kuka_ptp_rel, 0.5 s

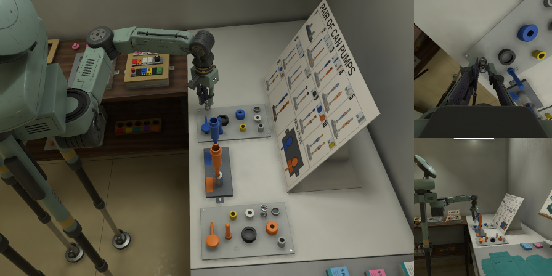R joints -80 96 82 111 -99 -95 -72, 643 190 93, 0 0 -100, 65 -76 0, 19. Torso joints 620. Base. Camera 505 -793 1053, 8 64 -77, 98 -20 -7

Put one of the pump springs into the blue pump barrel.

PTP_REL {A1 6.10, A2 7.08, A3 -9.15, A4 0.94, A5 -10.28, A6 -5.02, A7 -10.08}
GRIP(15.1)
